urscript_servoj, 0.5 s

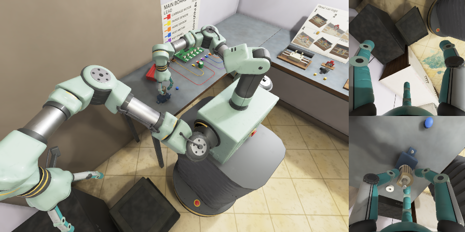R joints 104 13 -95 95 -110 105 49, 466 5 92, -1 0 -100, -100 0 1, 39, tips 0 -28 147, 24 14 147, -23 13 147. L joints 124 19 62 99 13 122 100, 164 589 278, 0 0 -100, 0 -100 0, 142, tips 0 82 147, 71 -41 147, -71 -41 147. Torso joints 252. Base. Camera -96 426 787, 43 -39 -81, -68 -74 -1
servoj([1.8076, 0.2222, -1.6597, 1.6648, -1.9179, 1.8290, 0.8519]) # right
rq_move(186) # right
set_thumb([0.000, -0.028, 0.147]) # right
set_index([0.024, 0.014, 0.147]) # right
set_middle([-0.023, 0.013, 0.147]) # right
servoj([2.1703, 0.3261, 1.0781, 1.7317, 0.2347, 2.1233, 1.7367]) # left
rq_move(0) # left
set_thumb([0.000, 0.082, 0.147]) # left
set_index([0.071, -0.041, 0.147]) # left
set_middle([-0.071, -0.041, 0.147]) # left
set_torso([0.252])
set_base([0.000, 0.000, 0.0000])

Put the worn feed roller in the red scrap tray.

servoj([1.8076, 0.2248, -1.6598, 1.6666, -1.9180, 1.8288, 0.8515]) # right
rq_move(228) # right
set_thumb([0.000, -0.016, 0.143]) # right
set_index([0.012, 0.007, 0.142]) # right
set_middle([-0.009, 0.005, 0.141]) # right
servoj([2.1704, 0.3253, 1.0778, 1.7325, 0.2344, 2.1231, 1.7365]) # left
set_base([0.000, 0.000, 0.0001])
